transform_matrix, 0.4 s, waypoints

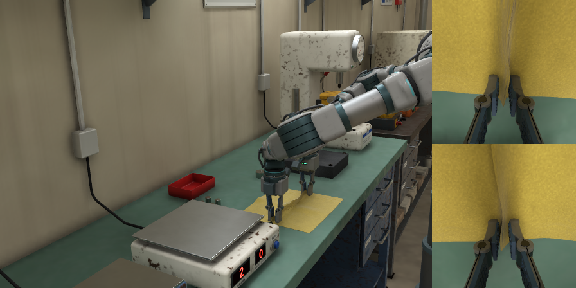R 472 -68 17, -1 1 -100, 100 2 -1, 11. L 474 181 17, 0 -1 -100, -100 -2 0, 12. Base. Camera -112 1337 622, 55 -79 -27, -83 -56 -4
right matrix: -0.021 1.000 -0.006 0.472 1.000 0.021 0.008 -0.068 0.008 -0.006 -1.000 0.017; gripper: 0.011
left matrix: 0.019 -1.000 0.004 0.474 -1.000 -0.019 -0.008 0.181 0.008 -0.004 -1.000 0.017; gripper: 0.012
base: 0.000 0.000 0.000

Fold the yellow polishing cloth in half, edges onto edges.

right matrix: -0.021 1.000 -0.005 0.472 1.000 0.021 0.008 -0.069 0.008 -0.005 -1.000 0.015; gripper: 0.000
left matrix: 0.019 -1.000 -0.001 0.474 -1.000 -0.019 -0.001 0.181 0.001 0.001 -1.000 0.015; gripper: 0.006
